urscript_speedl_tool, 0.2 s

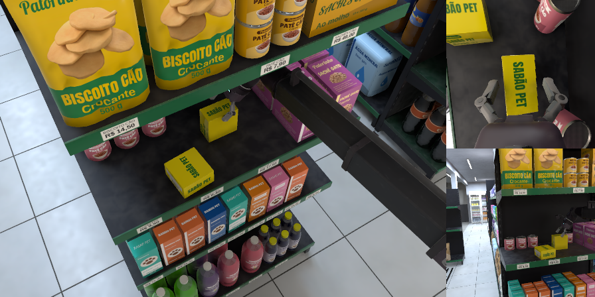R -6 921 796, -56 82 -12, -46 -18 87, 70. Camera 2064, 1 81 58, 100 -1 0

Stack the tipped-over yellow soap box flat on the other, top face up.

speedl(in_tool([-0.008, -0.007, 0.028, 0.40, -0.17, 0.09]), a=5)
rq_move(1)
